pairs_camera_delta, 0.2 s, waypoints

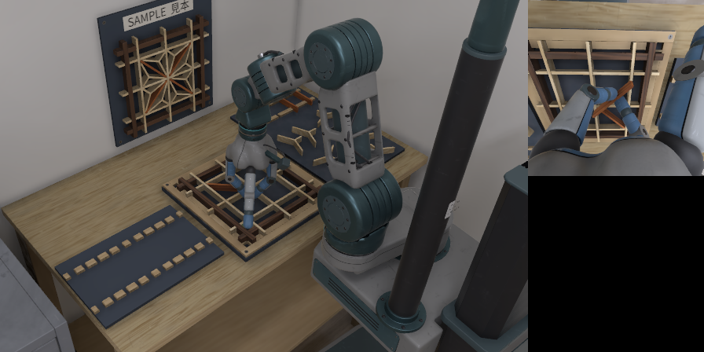R -32 35 1337, -5 78 62, -100 -5 -2, 0, tips 0 -10 158, 129 0 133, 0 9 157, -121 0 140. Base. Camera 1759, 5 -77 -64

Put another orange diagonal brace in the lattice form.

position x=-1 y=+11 z=+4 rotation rx=-0.5 ry=+0.0 rz=+0.0 thumb thumb_x=+0 thumb_y=+8 thumb_z=-4 index index_x=+0 index_y=+0 index_z=+1 middle middle_x=+0 middle_y=-12 middle_z=-7 ring ring_x=+0 ring_y=+0 ring_z=+0 | base forward=+0 left=+0 turn_left=+0.0
